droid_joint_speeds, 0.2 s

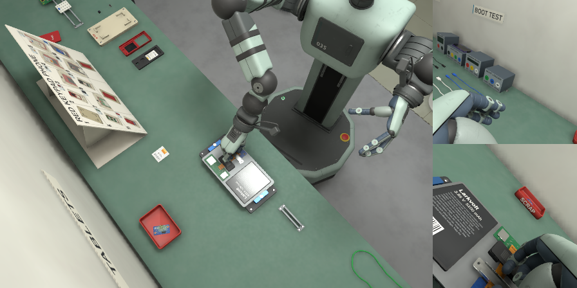R joints 122 11 52 104 55 14 12, 542 -57 869, 3 9 -100, 99 -17 1, 9, tips 14 24 90, 15 54 92, 6 37 61, -8 34 55. L joints 159 62 82 143 82 0 66, 417 194 1159, 59 -64 -48, -69 -72 11, 81, tips 13 10 103, 18 -89 104, 3 -89 105, -11 -90 102. Torso joints 644. Base. Camera 883 170 1911, -30 -26 -92, -62 78 -2

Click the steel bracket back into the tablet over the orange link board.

[0.03, 0.01, 0.01, 0.00, 0.01, -0.03, 0.00, 0.90, 0.000, 0.000, 0.000, 0.000, 0.000, 0.000, 0.000, 0.000, 0.000, 0.000, 0.001, 0.005, 0.00, 0.00, 0.00, 0.00, 0.00, 0.00, 0.00, 0.00, 0.000, 0.000, 0.000, 0.000, 0.000, 0.000, 0.000, 0.000, 0.000, 0.000, 0.000, 0.000, 0.000, 0.000, 0.000, 0.00]
